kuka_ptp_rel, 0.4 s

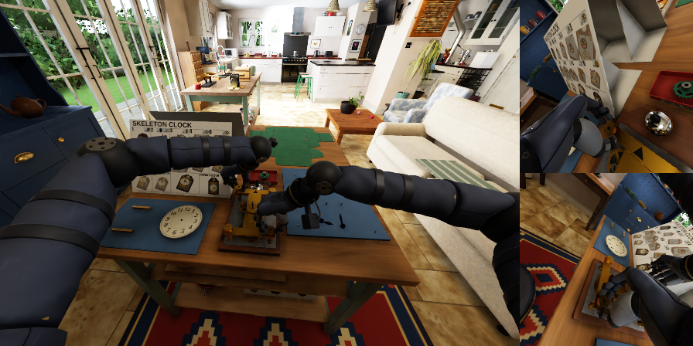R joints 88 37 -88 115 90 -55 -1, 437 -6 87, 0 -1 -100, 20 98 -1, 16, tips 14 31 124, 24 61 125, 7 62 125, -10 43 56, -22 41 51. L joints 99 17 -104 82 69 -99 121, 613 114 88, 0 -1 -100, -54 -84 0, 28, tips 15 -25 124, 24 -68 125, 6 -68 125, -10 -39 64, -21 -38 57. Torso joints 575. Base. Camera 137 5 509, 80 5 -60, 6 -100 0

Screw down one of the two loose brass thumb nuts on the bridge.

R: PTP_REL {A1 0.36, A2 -3.70, A3 -0.43, A4 10.03, A5 -28.64, A6 -16.03, A7 55.32}
R: GRIP(0.6)
L: PTP_REL {A1 -0.96, A2 -4.17, A3 0.34, A4 -7.96, A5 4.24, A6 -5.62, A7 8.46}
L: GRIP(28.1)
L: SET_ring({ring_x 0.1, ring_y -0.9, ring_z 1.4})
L: SET_little({little_x -0.4, little_y -1.0, little_z 1.0})
